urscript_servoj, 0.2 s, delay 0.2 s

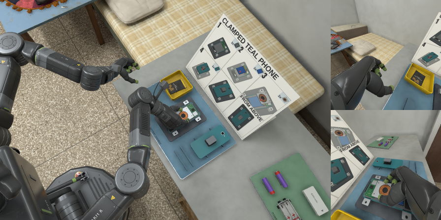R joints 97 -12 -101 47 -135 99 -15, 681 8 42, 65 -1 -76, -1 -100 0, 25, tips 15 17 125, 15 69 126, 7 44 66, -10 42 59, -22 41 53. L joints 103 58 -96 115 39 -73 135, 602 255 98, 52 -38 -77, -58 -81 0, 33, tips 15 -14 124, 15 -80 125, 6 -44 74, -10 -40 66, -21 -39 60. Torso joints 180. Base. Camera 413 -246 1013, 21 30 -93, 84 -54 1
servoj([1.6876, -0.2117, -1.7604, 0.8289, -2.3512, 1.7316, -0.2668]) # right
rq_move(188) # right
set_thumb([0.015, 0.017, 0.125]) # right
set_index([0.015, 0.069, 0.126]) # right
set_middle([0.007, 0.044, 0.066]) # right
set_ring([-0.010, 0.042, 0.059]) # right
set_little([-0.022, 0.041, 0.053]) # right
servoj([1.7960, 1.0148, -1.6729, 2.0136, 0.6778, -1.2731, 2.3627]) # left
rq_move(168) # left
set_thumb([0.015, -0.014, 0.124]) # left
set_index([0.015, -0.080, 0.125]) # left
set_middle([0.006, -0.044, 0.074]) # left
set_ring([-0.010, -0.040, 0.066]) # left
set_little([-0.021, -0.039, 0.060]) # left
set_torso([0.180])
set_base([0.000, 0.000, 0.0000])

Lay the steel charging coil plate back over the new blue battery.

servoj([1.6890, -0.2145, -1.7600, 0.8230, -2.3495, 1.7312, -0.2698]) # right
rq_move(153) # right
set_thumb([0.015, 0.010, 0.124]) # right
set_index([0.015, 0.083, 0.126]) # right
set_middle([0.006, 0.043, 0.074]) # right
set_ring([-0.010, 0.039, 0.064]) # right
set_little([-0.022, 0.040, 0.058]) # right
servoj([1.7968, 1.0153, -1.6725, 2.0152, 0.6780, -1.2743, 2.3629]) # left
rq_move(167) # left
set_index([0.014, -0.081, 0.125]) # left
set_middle([0.007, -0.044, 0.074]) # left
set_little([-0.021, -0.040, 0.059]) # left
